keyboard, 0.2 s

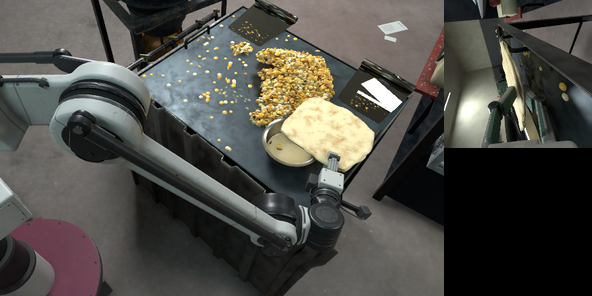R 321 759 502, 33 32 89, -11 95 -30, 8. Camera 825, 4 82 57, 100 -5 0

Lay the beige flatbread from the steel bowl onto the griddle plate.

> r45 i4 l2 x4
